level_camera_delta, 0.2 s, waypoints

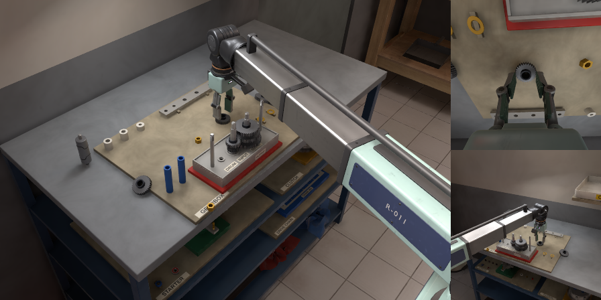R 1 777 1059, 0 100 0, -67 0 -75, 39. Base. Camera 826, 1 66 75, 100 -1 0

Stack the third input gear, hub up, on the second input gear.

R500511500 B500500500
